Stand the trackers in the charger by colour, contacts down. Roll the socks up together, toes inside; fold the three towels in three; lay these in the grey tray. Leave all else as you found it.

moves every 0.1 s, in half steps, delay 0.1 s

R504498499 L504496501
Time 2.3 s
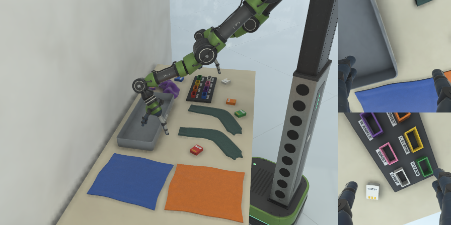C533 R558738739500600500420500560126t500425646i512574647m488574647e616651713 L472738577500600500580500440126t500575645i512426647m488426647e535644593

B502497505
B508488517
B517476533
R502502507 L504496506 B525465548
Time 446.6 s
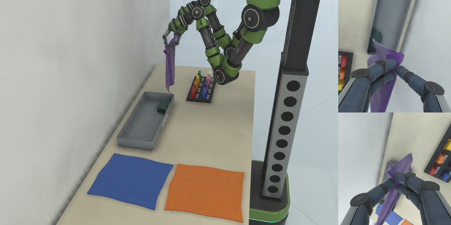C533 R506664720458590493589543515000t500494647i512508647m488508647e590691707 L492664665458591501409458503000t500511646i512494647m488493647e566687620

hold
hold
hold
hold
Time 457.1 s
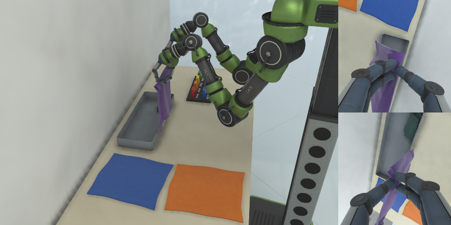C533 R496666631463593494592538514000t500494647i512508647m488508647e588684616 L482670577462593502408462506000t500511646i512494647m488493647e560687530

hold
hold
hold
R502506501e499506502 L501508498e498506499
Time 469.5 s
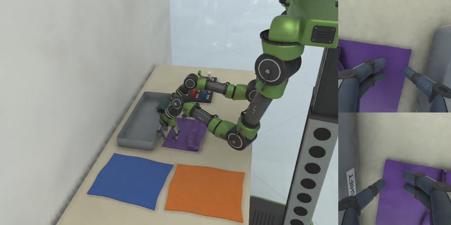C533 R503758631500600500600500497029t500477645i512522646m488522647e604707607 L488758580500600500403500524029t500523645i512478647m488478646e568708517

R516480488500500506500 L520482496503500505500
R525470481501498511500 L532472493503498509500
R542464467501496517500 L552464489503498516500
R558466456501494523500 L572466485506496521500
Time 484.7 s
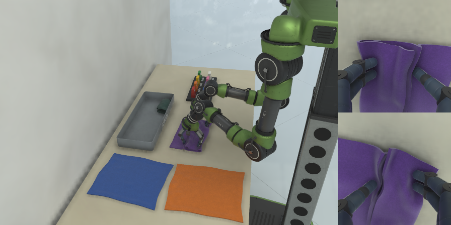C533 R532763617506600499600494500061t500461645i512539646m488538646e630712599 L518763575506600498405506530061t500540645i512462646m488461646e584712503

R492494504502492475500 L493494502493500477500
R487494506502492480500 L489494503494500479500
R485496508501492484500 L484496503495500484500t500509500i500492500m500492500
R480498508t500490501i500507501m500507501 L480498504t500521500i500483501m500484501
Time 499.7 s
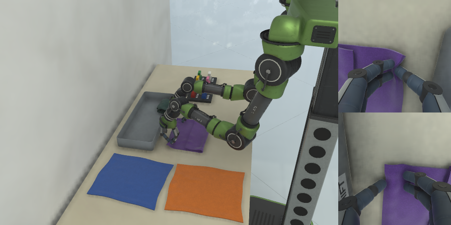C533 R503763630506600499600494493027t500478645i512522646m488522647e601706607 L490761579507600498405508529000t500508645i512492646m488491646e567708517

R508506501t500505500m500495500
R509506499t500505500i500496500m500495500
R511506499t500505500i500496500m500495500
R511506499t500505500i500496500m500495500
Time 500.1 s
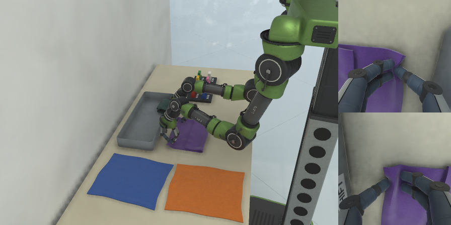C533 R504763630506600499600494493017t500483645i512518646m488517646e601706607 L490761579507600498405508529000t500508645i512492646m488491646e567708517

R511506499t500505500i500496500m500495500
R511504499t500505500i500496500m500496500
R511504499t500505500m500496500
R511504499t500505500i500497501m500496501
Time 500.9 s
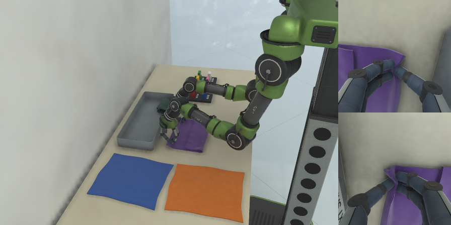C533 R506763630506600499600494493002t500491647i512510647m488509647e603707606 L490761579507600498405508529000t500508645i512492646m488491646e567708517

Ri500494500m500494500
Rm500499500
Ri500494499m500500499
Ri500498499m500498499
Rt500509497i500495498m500494498
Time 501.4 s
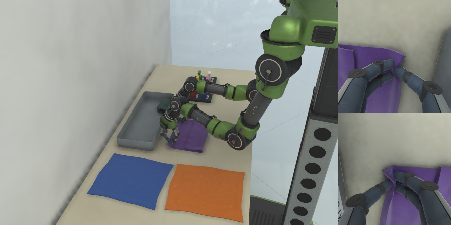C533 R506763630506600499600494493001t500488647i512506647m488507647e604707606 L490761579507600498405508529000t500508645i512492646m488491646e567708517

Rt500513494i500491496m500490496
Rt500516492i500489495m500487495
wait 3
R504502499 L503496499
R504496499 L507490498
R509482497 L516478495501500503500
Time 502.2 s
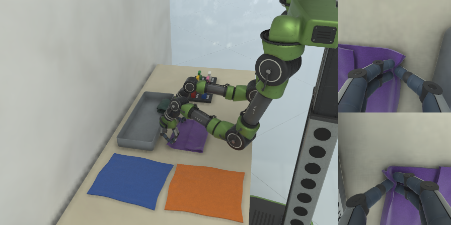C533 R506763630507600499600493493000t500490646i512506646m488505647e604707606 L490760579507600498405508529000t500508645i512492646m488491646e567708517

R514466496501500503500 L526468492501500504500
R523454493501498503500 L535458490
R530446491501496504500 L544452489501500504500
R537448489501494503500 L549454486
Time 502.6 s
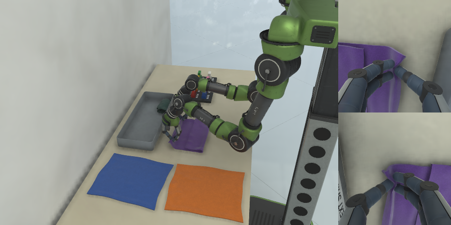C533 R509758629506600500600494493000t500490646i512505646m488505647e606708606 L494755578505600498404506529000t500508645i512492646m488491646e570709515

R544454487501494503500 L551458485501500503500
R551460485501492503500 L555464484501500503500
R555468484499492504500 L560472484501500503500
R560476484499492504500 L564482483501500503500
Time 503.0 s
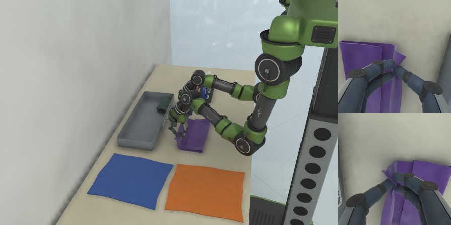C533 R516751627504600500600497497000t500490646i512505646m488505647e612710604 L503749576503600499404503529000t500508645i512492646m488491646e575710510

R562486482499492504500 L565492481501500504500
R564496483501492504500 L565502481
R564506483 L565512481501500503500
R562516482499494502500 L560522484
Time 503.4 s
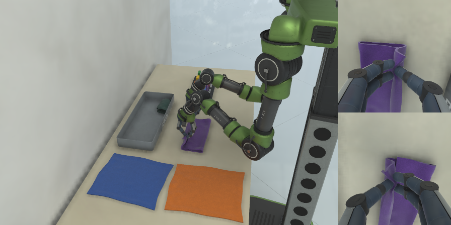C533 R524749625501600500600499501000t500490646i512505646m488505647e622711601 L512747573501600500404501529000t500508645i512492646m488491646e582712504

R558522483499494502500 L557530485
R549526486500494500500 L549534486
R542528488 L542534488
R532526491 L532530491
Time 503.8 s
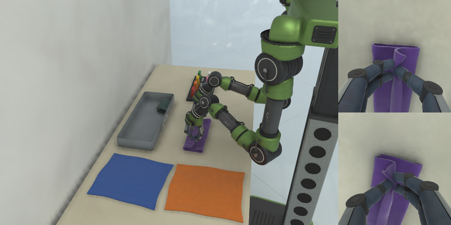C533 R535752622500600500600500505000t500490646i512505646m488505647e633712598 L522752570501600500404501529000t500508645i512492646m488491646e588712497

R523524493 L523524493
R516518495 L516518495
R511512497 L509512497
R507506498 L507506498
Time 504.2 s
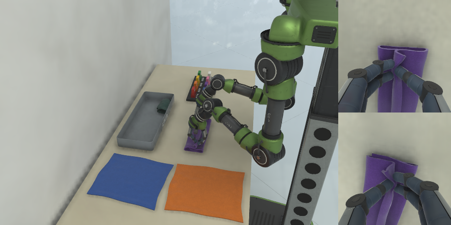C533 R538756621500600500600500505000t500490646i512505646m488505647e637712597 L525756569501600500404501529000t500508645i512492646m488491646e590712494

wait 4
Rm500490495 Li500510496m500508497
Rt500507496i500497498m500497498 Lt500494496i500504497m500503498
Rt500495499i500509500m500509500 Lt500507499i500493500m500492500
Rt500486500i500517500m500518500 Lt500516500i500485500m500486501
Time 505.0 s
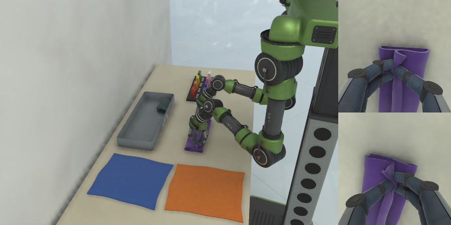C533 R539757621501600500600499505000t500490646i512505646m488505647e638712597 L526757569501600500404501529000t500508645i512491646m488491646e591712493

Rt500484500i500518500m500519500 Lt500517501i500484501m500485501
Rt500489500m500513500 Lt500511501i500489501m500490501
Ri500506500m500506500 Li500496500m500496500
Rt500499500m500501500 Li500499500
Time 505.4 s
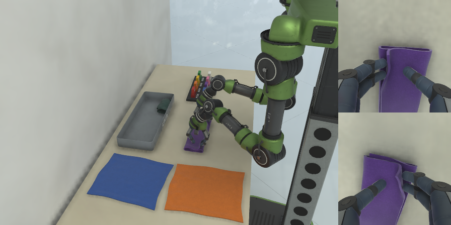C533 R539757621501600500600499505030t500476645i512522646m488523646e638712597 L526757569501600500404501529030t500524645i512477646m488477646e591712493

L503500499
R504500499 L503502499499500502500
R507502498 L505504497
R514506496499498502500 L512506495
R521506492 L519506493501500503500
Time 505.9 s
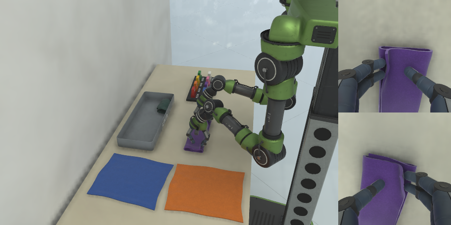C533 R539757621500600500600500505033t500475645i512524646m488524646e639712597 L526757569500600500404500529032t500525645i512476646m488476646e591712493

R528506492500498506500 L525504493502500507500
R532502491499500508500 L528502492503500509500
R532500491498500512500 L528500492504500514500
R532498493499500516500 L523498493505500516500
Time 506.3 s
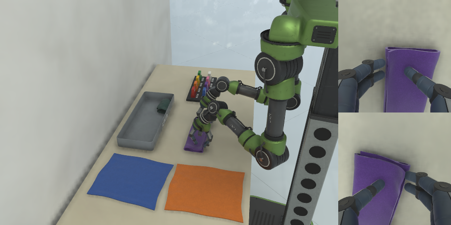C533 R543758619497600500600503506033t500475645i512524646m488524646e644711595 L530758568497600501404496529032t500525645i512476646m488476646e593711490

R525496493500500521500 L520496496506500521500
R520496496499500523500 L516496497506500521500
R514496496500500521500 L512496495505500518500
R511496499500500515500 L507496498505500512500
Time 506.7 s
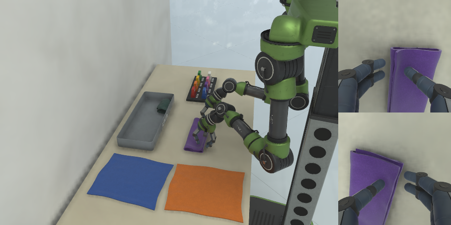C533 R547758619488599499599512506033t500475645i512524646m488524646e652709592 L532758567487599503405487528032t500525645i512476646m488476646e595711483

hold
hold
R501500498499500502500
hold
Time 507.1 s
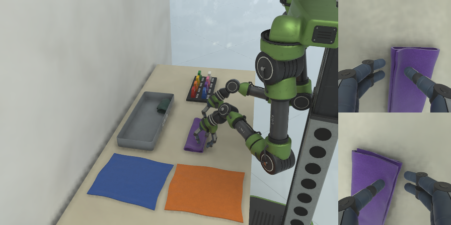C533 R548757619481598499598519506033t500475645i512524646m488524646e656708590 L533757567482598505406481528032t500525645i512476646m488476646e595710481

hold
hold
R501500498500504500500t500498500i500502500m500502500 L500500500t500502500i500498500m500498500
R498500499501506498500 L497500501
R492504498499512496500 L494504504499498497500
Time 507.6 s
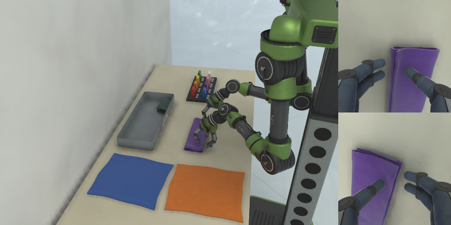C533 R548757618481598499598519506033t500474645i512525646m488524646e656708590 L533757567482598505406481528032t500525645i512476646m488476646e595710481

R489506496499516496500 L489506507497498495500
R487514496500520494500 L487514506498498493500
R486518498500518494500 L488520505
R490522499501514496500 L493522502499500496500
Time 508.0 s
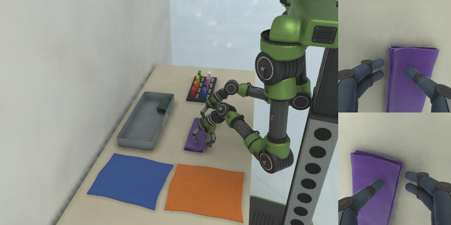C533 R546759618483599500599517498036t500473645i512526646m488526646e655709591 L532759568484599504405484527035t500527645i512474646m488474646e594711484

R494520500501508498500 L496520501
R498516499 L500516500
R500510500
R500506500
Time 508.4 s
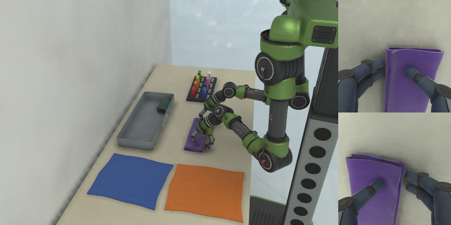C533 R545762618486599501599514492036t500473645i512526646m488526646e653709593 L530762569486599504405486527035t500527645i512474646m488474646e594711485

L501502498
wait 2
Rt500500501
Lt500501500
Rt500504500i500496500m500495500 Lt500495500i500505500m500505500
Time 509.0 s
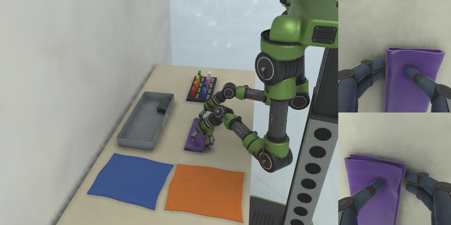C533 R544763618485599501599515492036t500473645i512526646m488526646e653709593 L530763569486599504405485528035t500527645i512474646m488474646e594711485

Rt500505500
Rt500505500i500496500m500495500
Rt500505500i500496500m500495500 L502502501t500495500i500505500m500505500
Rt500505500i500496500m500495500 Lt500495500i500505500m500505500
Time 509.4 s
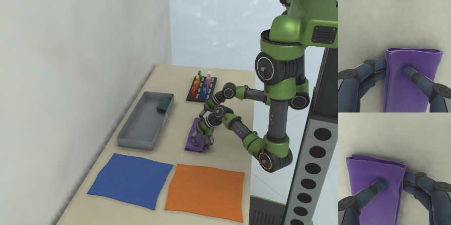C533 R544763618485599501599515492028t500477646i512522646m488521646e653709593 L530763569486599504405485528027t500523645i512479646m488479646e594711485

Rt500506500i500496501m500495500 Lt500495500i500505500m500505500
Rt500506499i500496500m500495500 Lt500495500i500505500m500505500
Rt500506499i500495500m500495500 Lt500494500i500505500m500505500
Rt500506500i500495500m500495500 Lt500499500i500506500m500505500
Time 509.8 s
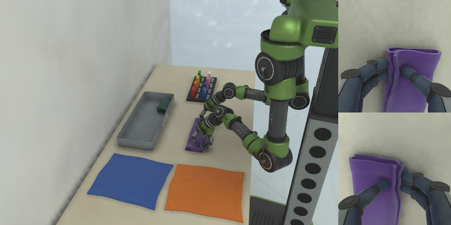C533 R544763618485599501598515492019t500481646i512518647m488516647e653709593 L530763569486599504405485528020t500520646i512483647m488483647e594711485

Rt500501500i500495500m500495500 L501502498t500500499i500506499m500506499
Ri500495500m500494500 Li500506499m500506499
Ri500494499m500494499 Li500506500m500506500
Ri500494499m500493499 Li500505500m500505500
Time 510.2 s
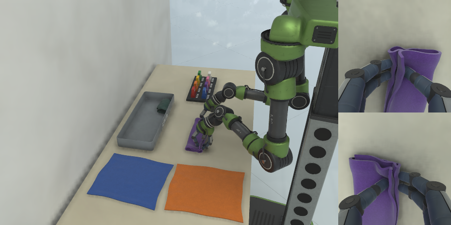C533 R544763618485599501599515492015t500481646i512514647m488512647e653709593 L530763569486599504405485528015t500521646i512488647m488488647e594711485

Ri500494499m500493499 Li500506500m500506500
Ri500495500 Li500507499m500507499
Ri500495500m500494499 Li500507499m500507499
Ri500495500m500494499 Lt500499500i500507499m500507499
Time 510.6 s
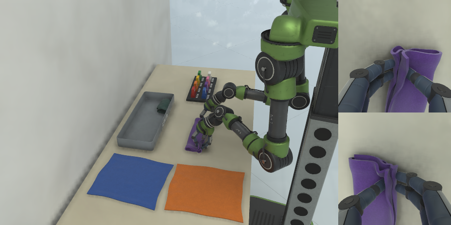C533 R545763618485599501599515492011t500480646i512510647m488507647e653709593 L530763569486599504405485528012t500522646i512493647m488493647e594711485

Ri500494499m500494499 Li500502499m500502499
Ri500493499m500494499 Lt500493498i500505497m500505497
Ri500493499 Lt500487496i500509496m500508496
Rt500505498i500497498m500496498 Lt500484495i500511495m500511495
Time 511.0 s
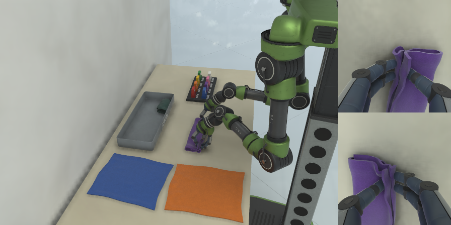C533 R545762618485599501599515492009t500479646i512506648m488504648e653709593 L530762569486599504405485528008t500522646i512496647m488496646e594711485

Rt500511497i500493497m500493497 Lm500509496
Rt500516495i500490495m500489495
Rt500517494i500489495m500489495
hold
R500504500t500515494
R498504499 L498504499
R496504501 L496504501
R496504501 L496504501
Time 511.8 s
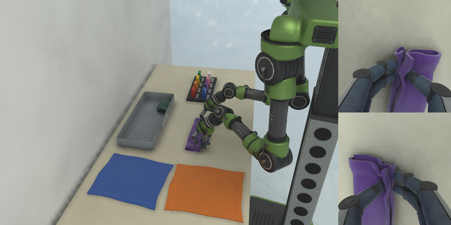C533 R544762618485599501599515492005t500481646i512505647m488502647e653709593 L530762569486599504405485528004t500519645i512497646m488498645e594711485

R494504500 L494504500
R494504500 L494504500
R493504502 L493504502
R493504502 L493504502
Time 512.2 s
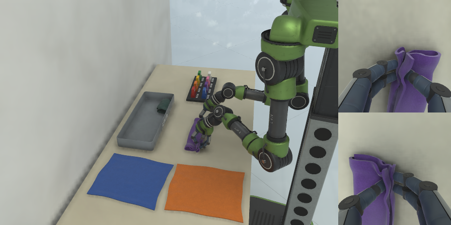C533 R543762618485599501599515492005t500482645i512505647m488502647e652710593 L529762569486599504405485528003t500518645i512498646m488498645e594711486

R493504502 L492504499
R494506500 L492504499
hold
R496504501 L496504501
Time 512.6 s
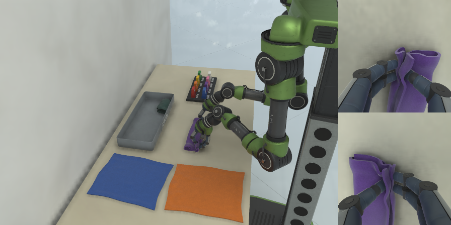C533 R542763618485599501599515492005t500482645i512505647m488502647e651710594 L528762569486599504405485528003t500518645i512498646m488498645e594711486

hold
R498504499
hold
L498504499
hold
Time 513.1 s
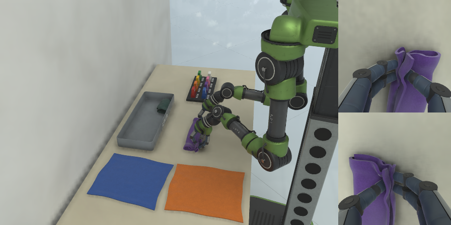C533 R542763618485599501599515492005t500482645i512505647m488502647e651710594 L528762570486599504405485528003t500518645i512498646m488498645e594711487

hold
R498500499 L498500499
R497492501500498500500 L496492499499498502500
R493474502501496504500 L494474500501498504500
R489456503501494509500 L489456501501498509500
R480434502500492513500 L482434505505498512500
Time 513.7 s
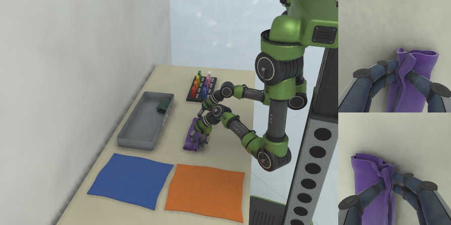C533 R541760619484599501598516493005t500482645i512505647m488502646e651710594 L527760569484599504405484527003t500518645i512498646m488498645e594711487

R473418504501490517500 L475418507505498516500
R464410507501488517500 L466410508505496516500
R455408509500488519500 L458410507505496518500
R448412513501488517500 L451412509505498518500
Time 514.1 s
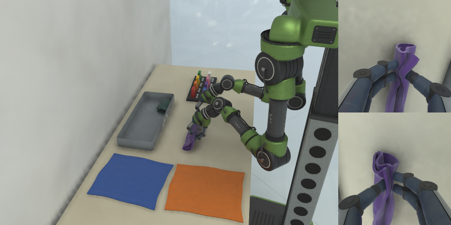C533 R536748619475597500597525498004t500482645i512505647m488502646e649710593 L522747571476597506406475525003t500519645i512499646m488498645e593711487

R441418513499488516500 L443418509503498518500
R432424514499490516500 L435424513503498516500
R426432516500490515500 L429434513504498514500
R417446517500494513500 L419446516504498514500
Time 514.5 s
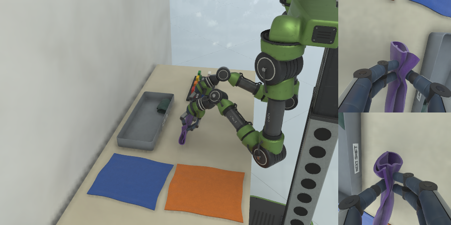C533 R526734622466594498594534504004t500482645i512505647m488502646e641712596 L512734573467594508409466523003t500519645i512499645m488498645e591712493

R410460519499496510500 L412460518503498511500
R405472520499498510500 L406472518501498509500t500488495
R403478521499500508500 L403478519502498507500
R401482521499500508500 L403482519502498507500
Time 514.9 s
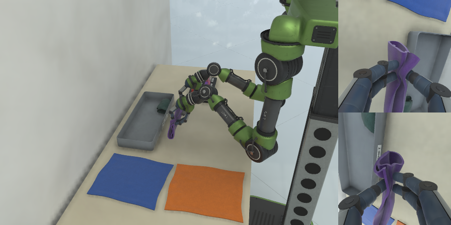C533 R511728625461592497592539506004t500482645i512505647m488502646e627712600 L498728576462592509411461522003t500519645i512499645m488498645e585712501

R401486521500500506500 L403486519502498507500
R401488521 L403488519
R401490521501500504500 L401490521501498504500
R401494521 L401494521
